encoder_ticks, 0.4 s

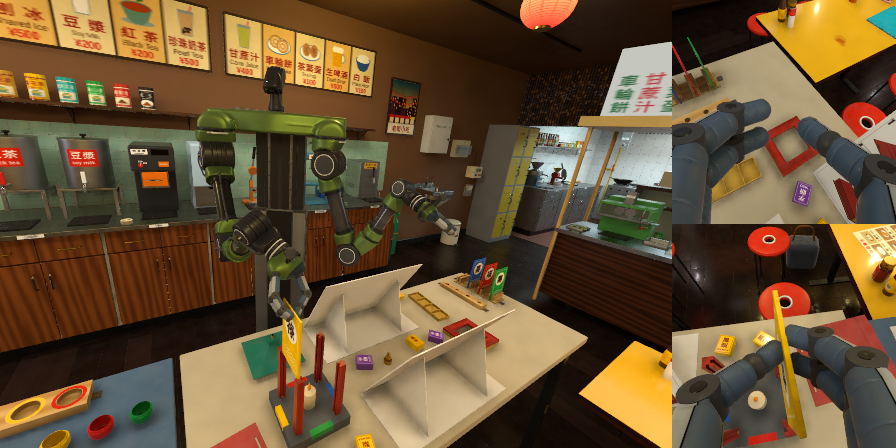R joints -30 33 93 33 -78 82, 682 170 330, 73 26 -63, 41 -91 9, 0, tips 0 -7 144, 12 7 146, -12 8 145. L joints 72 13 142 30 -94 100, 263 685 410, 9 82 -56, 99 -10 0, 20, tips 0 19 145, 12 -18 147, -12 -18 146. Torso joints 659. Base. Camera 1217 238 722, -95 3 -31, 0 100 7
1710,2425,3106,2426,1160,2978,0,0,-7,144,12,7,146,-12,8,145,2871,2191,3665,2392,984,3186,20,0,19,145,12,-18,147,-12,-18,146,659,0,0,2048

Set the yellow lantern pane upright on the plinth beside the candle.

1711,2380,3058,2441,1236,2923,0,0,18,129,12,-17,132,-12,-15,133,2871,2191,3665,2392,984,3186,20,0,19,146,12,-18,147,-12,-18,147,659,0,0,2048
